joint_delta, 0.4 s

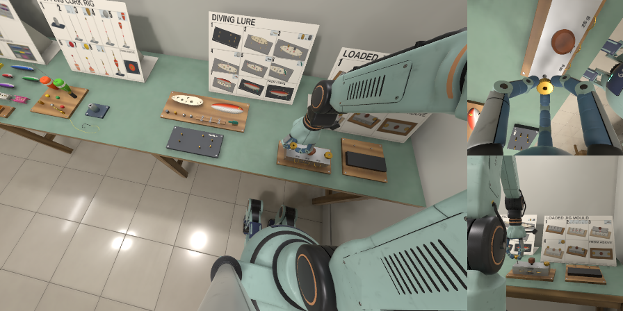R joints -9 4 128 -3 37 -160, 326 51 91, -1 0 -100, -99 16 1, 24, tips 0 -20 146, 17 10 147, -18 10 146. Torso joints 160. Base. Camera 36 222 624, 35 7 -93, 21 -98 0

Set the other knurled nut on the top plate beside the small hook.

R503504502504494494486t500505499i495496498m505497498 B500500500
